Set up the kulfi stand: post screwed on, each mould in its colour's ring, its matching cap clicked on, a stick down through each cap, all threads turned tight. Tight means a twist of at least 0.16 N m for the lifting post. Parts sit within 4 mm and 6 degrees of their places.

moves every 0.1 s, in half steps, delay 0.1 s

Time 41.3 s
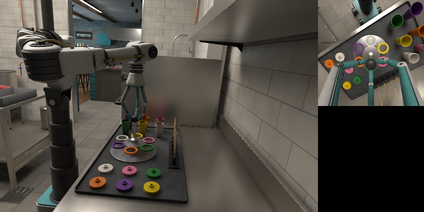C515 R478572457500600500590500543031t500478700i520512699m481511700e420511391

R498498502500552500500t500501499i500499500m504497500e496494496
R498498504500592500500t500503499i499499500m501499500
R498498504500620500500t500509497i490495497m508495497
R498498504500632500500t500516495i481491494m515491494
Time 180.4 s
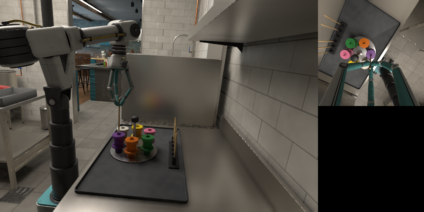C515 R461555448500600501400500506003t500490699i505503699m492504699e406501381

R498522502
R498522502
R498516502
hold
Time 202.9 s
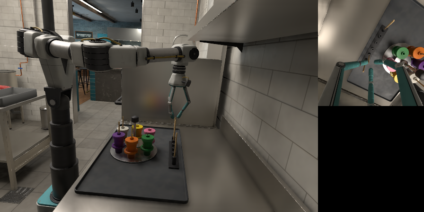C515 R525571469499600500400499506022t500483700i515509700m485508700e449505424

hold
hold
hold
R498522502t500506500i495497500m505497500
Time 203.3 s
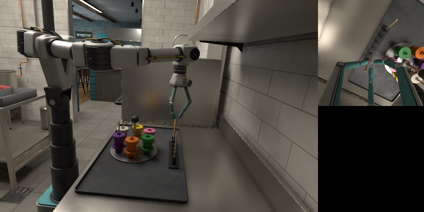C515 R526571469500600500400500506022t500483700i515509700m485508700e449505425

R498544502
R498554502t500506500i495497500m505497500
R500546502t500506500i495497500m505497500
R498532502t500505500i495497500m505498500
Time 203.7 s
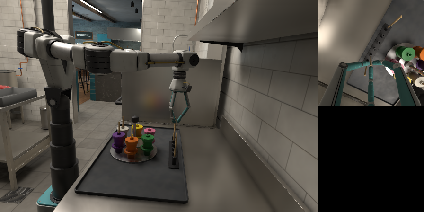C515 R526579469500600500400500506007t500491700i509505700m491505700e449509425

R498520502t500506500i494497500m505497500
Rt500502499i496498498m504498498
R498504502
Rm504499498
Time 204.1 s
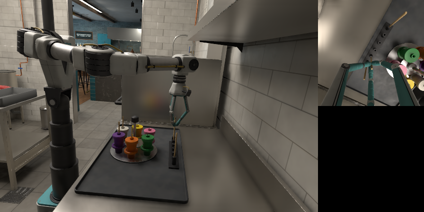C515 R526582469500600500400500506003t500494699i508504700m492503700e448510425

hold
Ri496499499
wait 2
R498478502
R498458502
R498432502
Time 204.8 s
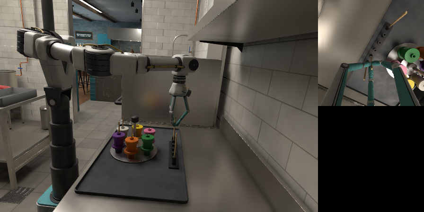C515 R526581469500600500400500506003t500494699i508504700m492504700e449509425

R492422504
R475428511
R455440519i495500499m504500499
R429444528
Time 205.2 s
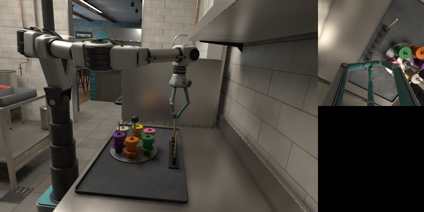C515 R524569470500600500400500506003t500494699i508504700m492504700e448504423

R410440533
R396440534i496499498
R388444530
R381456523
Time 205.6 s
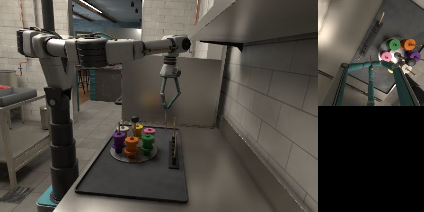C515 R510560475501600500400501506003t500494699i507504700m492504700e443502415

R379468513
R382478505
R392486498e459492448
R412490497e464482456
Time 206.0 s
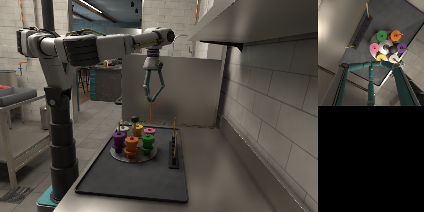C515 R490555477501600500400501506003t500494699i507504700m492504700e437501406

R432494498e470478466
R458494500e481486479
R478498503e489496489
R492498502e494504492
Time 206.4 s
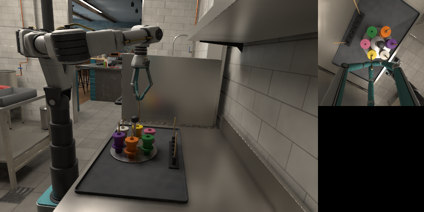C515 R479554476501600500400501506003t500494699i507504700m492504700e434498402

hold
Ri496499499
hold
hold
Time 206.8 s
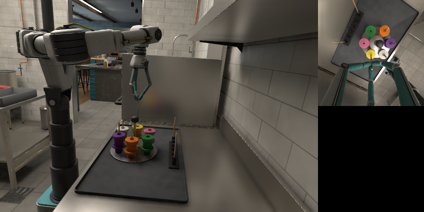C515 R479554476500600500400500506003t500494699i508505700m492504700e433498402

R502502502504500506500i496498499m503498499
R506506500509500510500
R506510500509500510500
R504512500m504499499
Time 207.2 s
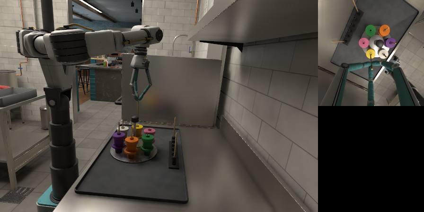C515 R480555476497600503400497506003t500494699i507504700m492503700e433500402

R500514502
R498518502
R498520502
R498522502
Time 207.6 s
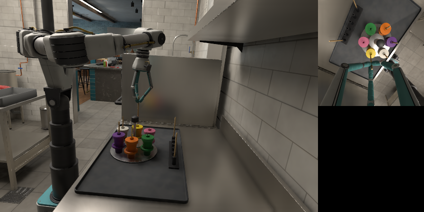C515 R480557476495600504400495506003t500494699i507504700m492504700e433501402

R498516502
hold
hold
hold
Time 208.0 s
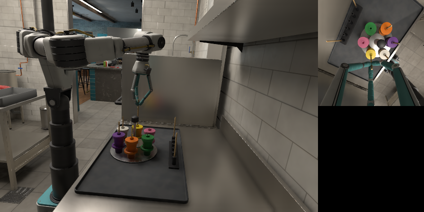C515 R480560476495600504400495506003t500494699i507504700m492504700e433502402

R496522504
R498548504
R498580502
R498594502
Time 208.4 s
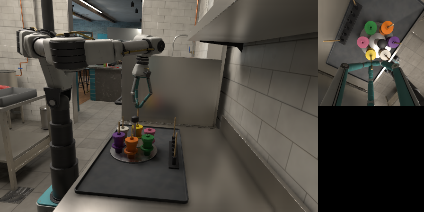C515 R480567476495600504400495506003t500494699i507504700m492504700e432506401

R498588502m504500499
R496570502
R498542502
hold
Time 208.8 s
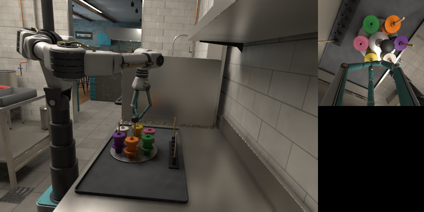C515 R480580476495600504400495506003t500494699i508504700m492504700e431511401

Rm504499499
hold
hold
R498498502500498500500i498500499m502499499
Rt500499500i500500501m500501500
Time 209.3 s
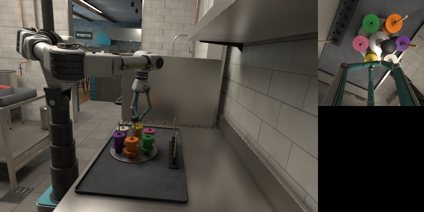C515 R480581476495600504400495505003t500494699i508504700m492504700e431512401

R498498502500498500500i501500500m499501500
R498496502t500498500i501501500m499501500
R498488502t500497500i502501499m498501500
R498476502t500497500i503502500m497501500
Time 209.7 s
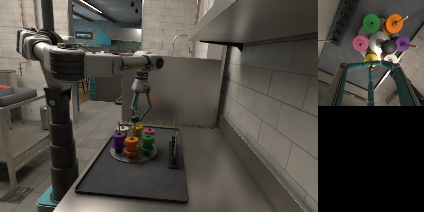C515 R480581476495600504400495504007t500491699i509505700m491505700e431512401

R498454502t500492500i506504500m494504500
R500436502t500493500
R512430493498500496500t500495500
R531434482494502494500
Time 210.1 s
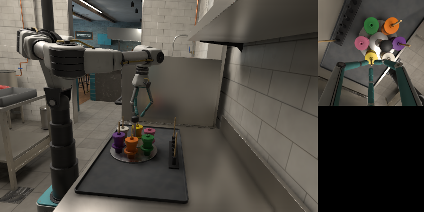C515 R481572475496600504400496505022t500483699i515509700m485509700e432508401

R558446463492502492500
R583456445494502492500
R596474429e504478504
R597488414498500496500e502484502
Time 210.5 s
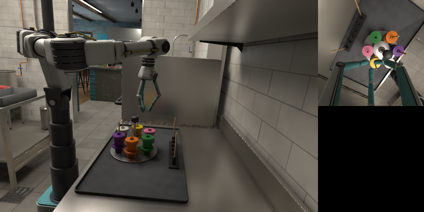C515 R493564467499600501400499506022t500483699i515509700m485509700e433503402

R591504405e498492498
R585516399e502498500
R580520395
R576522396
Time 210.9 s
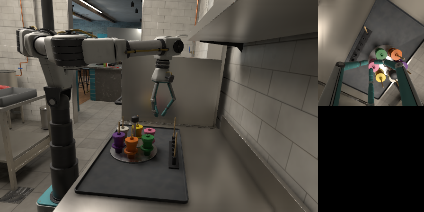C515 R508567450499600501400499506022t500483699i515509700m485509700e434502402

R573520402
R565520410
R552516427
R539512446
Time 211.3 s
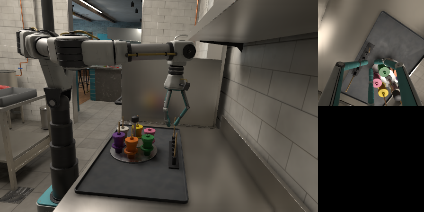C515 R520570434500600501400499506022t500483699i515509700m485509700e436503405

R522506469
R509500485
hold
hold
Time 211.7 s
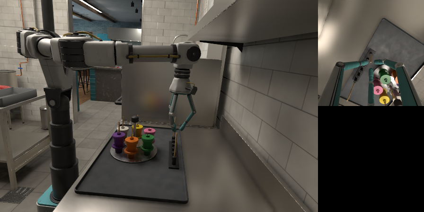C515 R524571430500600501400500505022t500483699i515509700m485509700e437503406

hold
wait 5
R498520502t500504500i495497499m505497499
R498542502
R498554502t500504501i495497500m505497500
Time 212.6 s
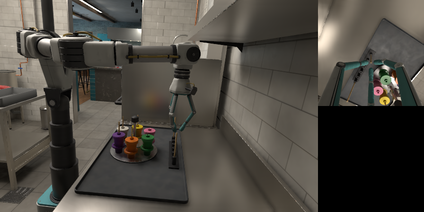C515 R524574430500600500400500506014t500486699i511507699m488507699e437504406

R500548502t500504500i496498500m504498500
R498532502t500505500i496498500m504498500
R498520502t500506500i496498500m504497500
Rt500505500i496498500m504497500
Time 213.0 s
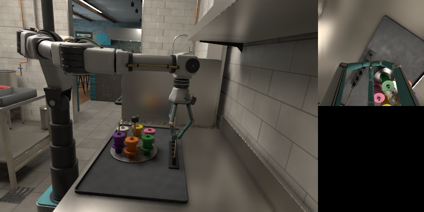C515 R524581429500600500400500506004t500492700i507504700m493504700e437507407

Rt500502499i498499499m502499499
R496500504i497498498m503499498
hold
hold
hold
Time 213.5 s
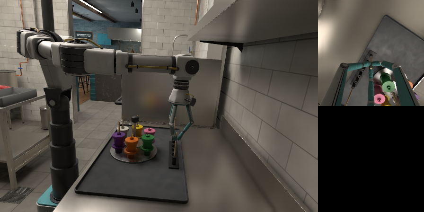C515 R524582430500600500400500506003t500492699i507504699m493504699e437507406

R498478502
R498458502
R498432502
R494420504
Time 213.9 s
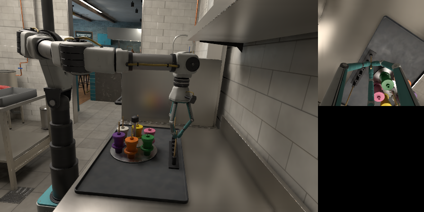C515 R524577430500600500400500506003t500492699i507504699m493504699e437505406

R481424513
R463434522
R442436533
R426430542
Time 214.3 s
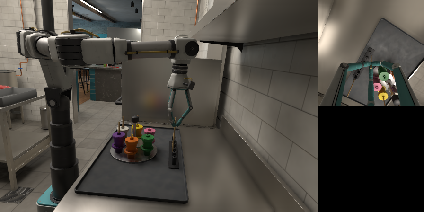C515 R519565432501600500400501506003t500492699i507504699m493504699e434501403

R415432551
R407442557
R409458555
R413472551
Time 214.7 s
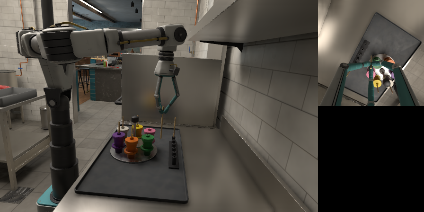C515 R505555441501600500400501506003t500492699i507504699m493504699e428498397

R426484544
R442490535
R465494522
R483496513500500502500
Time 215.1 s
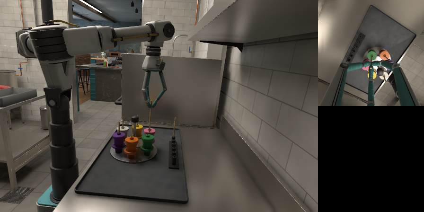C515 R494553447501600500400501506003t500492699i507504699m493504699e425498394

hold
R496498504500500502500
hold
hold
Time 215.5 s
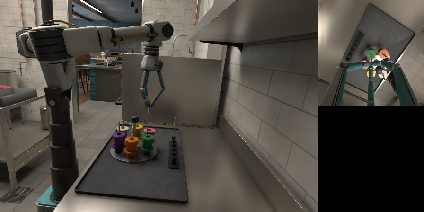C515 R494553447500600500400500506003t500492699i507504699m493504699e425498394

R498506502500500498500
R498514502i497500499
R498520502
R498522502500500498500
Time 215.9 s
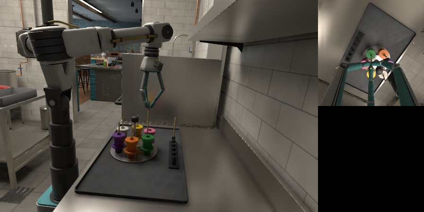C515 R494555447501600500400501506004t500492699i507505699m493504699e424499393

R498522502
R498522502
R498516502
hold
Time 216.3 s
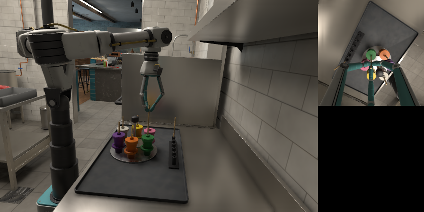C515 R494560447501600500400501506004t500492699i507505699m493504699e424501393

R498500502
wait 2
R498520502
R498548502
R498580502i498498499m503500499
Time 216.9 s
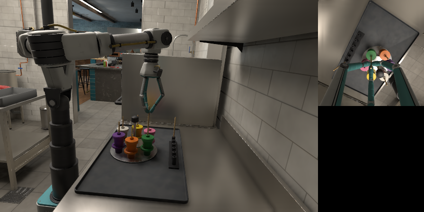C515 R494562447501600500400501506004t500492699i507505699m493504699e424502393

R498596502e490532495
R498588502
R498570502m503498499
R496540502
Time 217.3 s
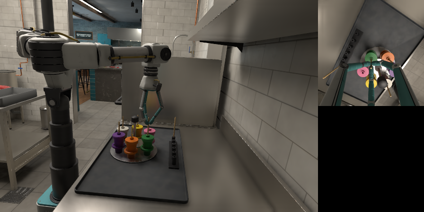C515 R494577447501600500400501506004t500492699i507504699m493505699e423507393

R496518502
Ri497500499
hold
hold
